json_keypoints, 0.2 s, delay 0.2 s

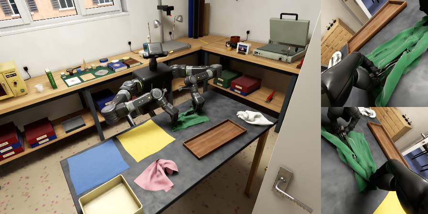R 437 -121 47, -1 0 -100, 87 49 -1, 0, tips 13 46 124, 22 51 126, 4 47 125, -13 47 122, -28 49 109. L 444 90 29, -1 0 -100, -99 16 1, 3, tips 13 -31 125, 23 -48 124, 6 -51 126, -10 -43 56, -22 -41 51. Base. Camera 1252 -754 823, -70 46 -54, 59 80 -8
{"right": {"points": [437.8, -121.1, 166.6, 428.5, -126.3, 46.7, 445.9, -116.4, 46.6], "thumb": [13.2, 46.4, 124.5], "index": [22.2, 50.7, 125.8], "middle": [3.9, 47.1, 125.4], "ring": [-12.8, 46.9, 121.9], "little": [-27.7, 49.1, 108.9]}, "left": {"points": [445.1, 90.4, 148.6, 433.1, 91.8, 28.7, 455.5, 88.1, 28.6], "thumb": [13.4, -31.3, 124.5], "index": [22.8, -47.5, 124.1], "middle": [5.8, -50.7, 126.3], "ring": [-9.9, -43.1, 55.8], "little": [-21.6, -41.4, 50.9]}, "base": [0.0, 0.0, 0.000]}

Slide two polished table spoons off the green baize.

{"right": {"points": [437.9, -121.5, 166.5, 428.5, -126.6, 46.6, 445.9, -116.7, 46.5], "thumb": [19.9, 81.9, 105.7], "index": [18.4, 28.3, 115.2], "middle": [5.1, 37.2, 119.8], "ring": [-12.8, 47.4, 122.0], "little": [-27.8, 49.4, 108.9]}, "left": {"points": [446.3, 101.0, 149.7, 435.6, 102.1, 29.7, 455.4, 98.9, 29.6], "thumb": [20.4, -54.3, 116.5], "index": [20.8, -40.3, 121.0], "middle": [5.6, -40.9, 121.3], "ring": [-10.0, -43.3, 55.7], "little": [-21.2, -41.4, 50.8]}, "base": [-0.1, 0.0, 0.000]}
